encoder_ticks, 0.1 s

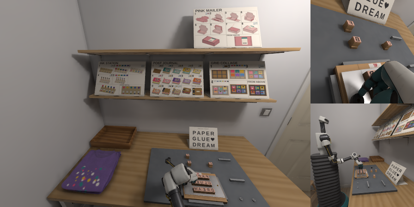R joints 8 0 95 -32 -85 62, 440 -324 58, 1 0 -100, 44 -90 0, 9, tips 16 30 124, 15 64 125, 7 45 62, -10 43 56, -22 42 51. Torso joints 456. Base. Camera 80 -27 757, 90 -24 -37, -26 -96 0
2136,2053,3127,1679,1083,2756,9,16,30,124,15,64,125,7,45,62,-10,43,56,-22,42,51,456,0,0,2048

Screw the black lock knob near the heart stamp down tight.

2241,2024,2978,1595,915,3052,0,18,44,120,17,51,122,7,45,62,-11,43,56,-21,41,52,456,0,0,2048
